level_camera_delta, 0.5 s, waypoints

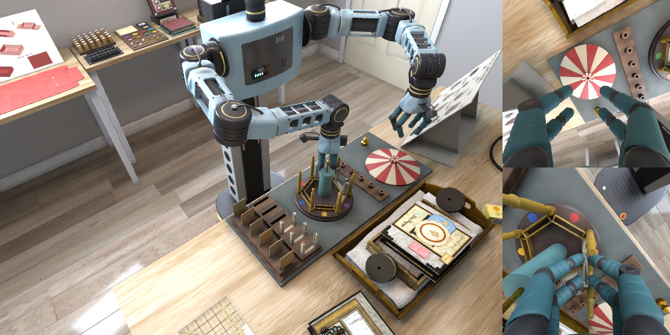R 193 767 754, -1 100 -3, 13 3 99, 3, tips 18 -10 130, 19 9 130, -19 10 131, -19 -11 131. L 454 682 817, 0 100 0, -99 0 -17, 36, tips 19 26 131, 19 -26 131, -19 -26 131, -19 26 131. Base. Camera 870, -5 71 70, 100 7 0

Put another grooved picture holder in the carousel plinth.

R500502500500500500503t500498500i500502500m500502500r500498500 L500500500500500500499t500500500i500501500m500500500r500500500 B500500500
